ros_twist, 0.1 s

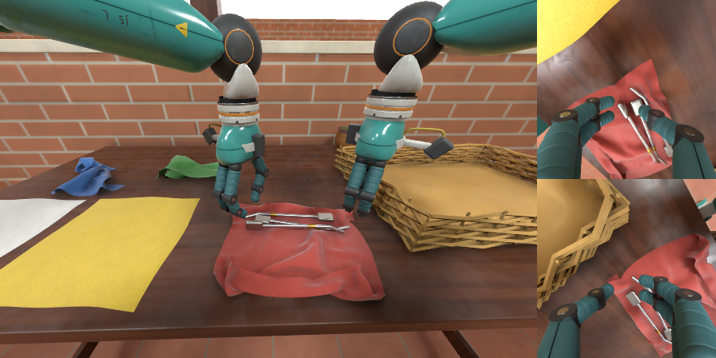R 472 -170 67, 1 0 -100, -81 58 -1, 33, tips 0 -26 146, 12 25 147, -12 25 147. L 478 42 58, 0 -1 -100, 82 -58 1, 32, tips 0 25 145, 12 -24 146, -12 -24 146. Base. Head 0 29. Camera 199 0 260, 88 0 -48, 0 -100 0

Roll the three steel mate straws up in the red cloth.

right_twist: {linear: {x: 0.015, y: 0.009, z: 0.006}, angular: {x: 0.00, y: 0.00, z: -0.62}}
right_gripper: {position: 0.034}
right_thumb: {thumb_x: 0.000, thumb_y: 0.000, thumb_z: 0.000}
right_index: {index_x: 0.000, index_y: 0.000, index_z: 0.000}
right_middle: {middle_x: 0.000, middle_y: 0.000, middle_z: 0.000}
left_twist: {linear: {x: 0.019, y: 0.009, z: -0.001}, angular: {x: 0.00, y: -0.08, z: -0.61}}
left_gripper: {position: 0.032}
left_thumb: {thumb_x: 0.000, thumb_y: 0.000, thumb_z: 0.000}
left_index: {index_x: 0.000, index_y: 0.000, index_z: 0.000}
left_middle: {middle_x: 0.000, middle_y: 0.000, middle_z: 0.000}
cmd_vel: {linear: {x: 0.000, y: 0.000}, angular: {z: 0.00}}
head: {pan: 0.00, tilt: 0.00}
